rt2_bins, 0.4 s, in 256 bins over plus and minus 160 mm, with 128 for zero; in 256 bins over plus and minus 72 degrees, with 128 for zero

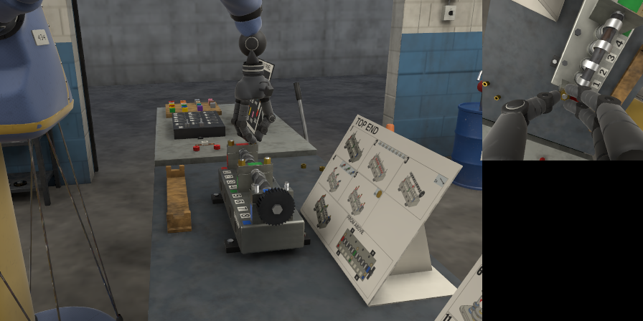R 734 -112 180, 1 0 -100, -92 -39 -1, 5, tips 0 -15 175, 15 13 178, -15 13 177. Base. Camera 561 -1335 513, 10 94 -31, 99 -11 -2

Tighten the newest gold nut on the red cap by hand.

0 128 125 128 128 128 53 255 128 130 127 128 126 127 128 126 127 128 128 128
